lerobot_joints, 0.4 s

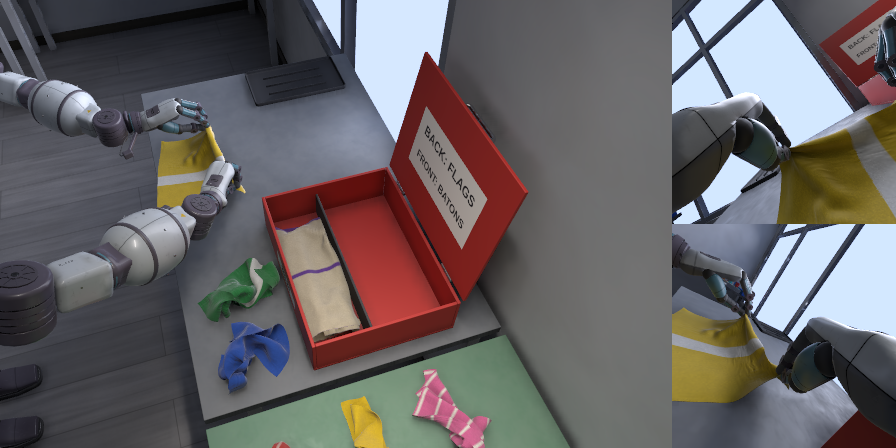R joints 116 32 -113 76 18 12 70, 918 -1 75, 30 44 -85, 48 70 53, 0, tips 16 57 150, 29 64 154, 6 66 153. L joints 70 49 -59 102 -33 -45 93, 890 247 93, 79 1 -62, -62 0 -79, 0, tips 21 -52 152, 28 -70 154, 6 -65 153. Torso joints 406. Base. Camera 848 -1112 1254, 20 59 -78, 95 -32 0
{"right_j1.pos": 115.9, "right_j2.pos": 32.5, "right_j3.pos": -112.7, "right_j4.pos": 75.9, "right_j5.pos": 18.2, "right_j6.pos": 11.9, "right_j7.pos": 70.0, "right_grip.pos": 0, "right_thumb_x.pos": 16.4, "right_thumb_y.pos": 57.1, "right_thumb_z.pos": 150.1, "right_index_x.pos": 28.8, "right_index_y.pos": 63.8, "right_index_z.pos": 153.9, "right_middle_x.pos": 6.0, "right_middle_y.pos": 66.1, "right_middle_z.pos": 153.3, "left_j1.pos": 70.0, "left_j2.pos": 49.2, "left_j3.pos": -59.1, "left_j4.pos": 101.8, "left_j5.pos": -33.2, "left_j6.pos": -45.5, "left_j7.pos": 93.0, "left_grip.pos": 0, "left_thumb_x.pos": 20.8, "left_thumb_y.pos": -52.3, "left_thumb_z.pos": 151.5, "left_index_x.pos": 28.3, "left_index_y.pos": -69.7, "left_index_z.pos": 154.4, "left_middle_x.pos": 6.0, "left_middle_y.pos": -65.2, "left_middle_z.pos": 152.6, "t1.pos": 405.9, "forward.pos": 0.0, "left.pos": 0.0, "turn_left.pos": 0.0}

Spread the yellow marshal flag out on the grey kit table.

{"right_j1.pos": 114.8, "right_j2.pos": 32.7, "right_j3.pos": -111.9, "right_j4.pos": 76.1, "right_j5.pos": 18.0, "right_j6.pos": 11.7, "right_j7.pos": 69.3, "right_grip.pos": 0, "right_thumb_x.pos": 24.5, "right_thumb_y.pos": 77.7, "right_thumb_z.pos": 140.8, "right_index_x.pos": 28.7, "right_index_y.pos": 46.5, "right_index_z.pos": 145.8, "right_middle_x.pos": 6.8, "right_middle_y.pos": 58.2, "right_middle_z.pos": 149.6, "left_j1.pos": 68.5, "left_j2.pos": 49.1, "left_j3.pos": -58.8, "left_j4.pos": 101.9, "left_j5.pos": -34.9, "left_j6.pos": -45.6, "left_j7.pos": 93.9, "left_grip.pos": 0, "left_thumb_x.pos": 24.9, "left_thumb_y.pos": -76.9, "left_thumb_z.pos": 140.4, "left_index_x.pos": 29.2, "left_index_y.pos": -51.3, "left_index_z.pos": 146.9, "left_middle_x.pos": 6.7, "left_middle_y.pos": -60.1, "left_middle_z.pos": 149.3, "t1.pos": 405.9, "forward.pos": -0.2, "left.pos": 0.0, "turn_left.pos": 0.0}
